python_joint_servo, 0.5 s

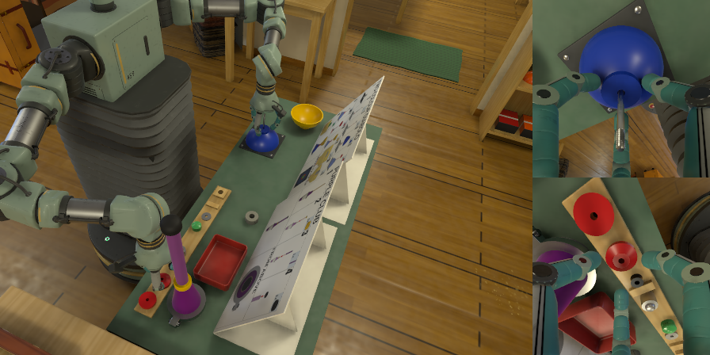R joints 77 71 -85 97 -126 101 54, 449 -464 53, 0 0 -100, -50 86 0, 50, tips 0 -33 147, 29 16 147, -28 17 147. L joints 92 35 -101 109 -121 95 -44, 462 144 69, 0 0 -100, 0 -100 0, 51, tips 0 33 147, 29 -17 146, -29 -17 146. Torso joints 289. Base. Camera 810 -808 915, -21 64 -74, 92 38 7
right.servo_j([1.352, 1.245, -1.482, 1.685, -2.203, 1.756, 0.944])
right.gripper.move(0.050)
right.move_thumb(0.000, -0.033, 0.147)
right.move_index(0.029, 0.016, 0.147)
right.move_middle(-0.028, 0.017, 0.147)
left.servo_j([1.603, 0.606, -1.771, 1.910, -2.112, 1.663, -0.766])
left.gripper.move(0.051)
left.move_thumb(0.000, 0.033, 0.147)
left.move_index(0.029, -0.017, 0.146)
left.move_middle(-0.029, -0.017, 0.146)
torso.move(0.289)
base.move(0.000, 0.000, 0.000)

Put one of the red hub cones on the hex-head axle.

right.servo_j([1.279, 1.233, -1.481, 1.661, -2.196, 1.670, 0.974])
right.gripper.move(0.044)
right.move_thumb(0.000, -0.029, 0.147)
right.move_index(0.025, 0.014, 0.147)
right.move_middle(-0.024, 0.014, 0.147)
left.servo_j([1.667, 0.674, -1.786, 1.779, -2.040, 1.678, -0.983])
left.gripper.move(0.071)
left.move_thumb(0.000, 0.042, 0.147)
left.move_index(0.037, -0.021, 0.147)
left.move_middle(-0.037, -0.021, 0.146)
